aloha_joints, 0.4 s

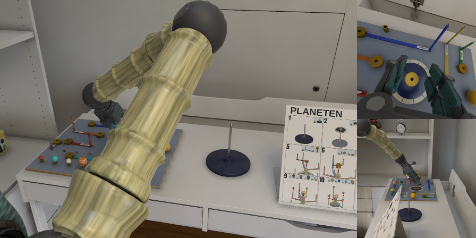R joints 126 22 43 106 -108 -52 101, 846 -78 87, 60 -11 -79, -18 -98 0, 49. Torso joints 476. Camera -195 -419 669, 88 10 -46, 11 -99 0
[2.199, 0.378, 0.758, 1.855, -1.883, -0.913, 1.756, 0.44, 0.476]

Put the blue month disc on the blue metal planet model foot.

[2.190, 0.374, 0.753, 1.855, -1.905, -0.909, 1.776, 0.44, 0.476]
